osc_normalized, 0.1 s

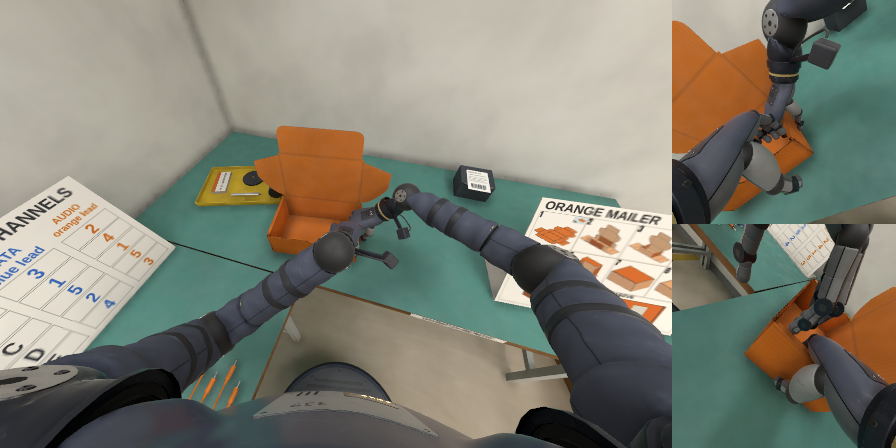R 541 -31 24, 2 6 -100, -8 99 6, 5, tips 16 39 123, 20 60 125, 4 58 124, -13 56 121, -27 59 108. L 451 -8 105, 10 -2 -99, -98 16 -11, 69, tips 15 -5 124, 20 -89 124, 4 -89 125, -13 -90 121, -27 -89 109. Base. Head 5 52. Camera 122 7 631, 62 5 -78, 8 -100 0

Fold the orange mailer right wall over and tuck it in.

[0.000, 0.000, 0.000, 0.000, 0.000, 0.000, 0.88, 0.000, 0.000, 0.000, 0.000, 0.000, 0.000, 0.000, 0.000, 0.000, 0.000, 0.000, 0.000, 0.000, 0.000, 0.000, -0.002, 0.001, -0.026, 0.000, 0.000, 0.000, -0.45, 0.000, 0.000, 0.000, 0.000, 0.000, 0.000, 0.000, 0.000, 0.000, 0.000, 0.000, 0.000, 0.000, 0.000, 0.000, 0.000, 0.000, 0.000, 0.000, 0.000]
